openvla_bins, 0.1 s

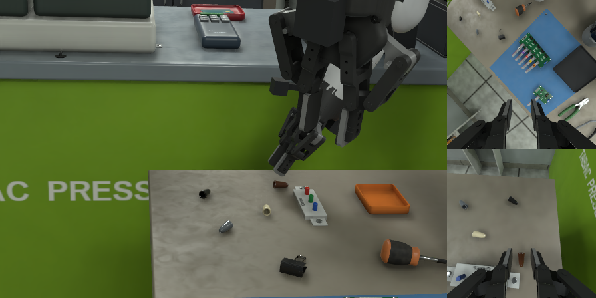R 102 15 1266, -56 80 20, -19 -36 91, 30. L 93 -33 656, -7 85 52, 79 36 -49, 31. Camera 525, 5 -93 -36

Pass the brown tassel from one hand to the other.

127 132 129 128 128 128 90 128 128 128 128 128 128 91
